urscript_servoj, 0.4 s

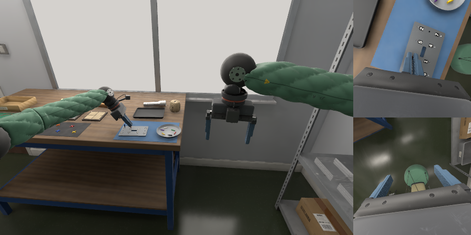R joints 96 36 -81 118 -81 99 -98, 639 -48 231, 0 0 -100, 0 -100 0, 110. L joints 80 50 -82 64 111 -73 -65, 971 450 33, 13 -48 -87, -96 -28 1, 4. Torso joints 615. Camera 154 21 550, 87 17 -47, 19 -98 0
servoj([1.6685, 0.6358, -1.4146, 2.0527, -1.4086, 1.7220, -1.7075]) # right
rq_move(0) # right
servoj([1.3912, 0.8729, -1.4277, 1.1248, 1.9320, -1.2751, -1.1271]) # left
rq_move(245) # left
set_torso([0.615])

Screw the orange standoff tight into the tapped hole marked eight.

servoj([1.6679, 0.6356, -1.4153, 2.0541, -1.4095, 1.7217, -1.7055]) # right
servoj([1.4173, 0.7023, -1.4296, 0.8193, 1.9657, -1.6523, -1.8230]) # left
rq_move(254) # left
set_torso([0.616])
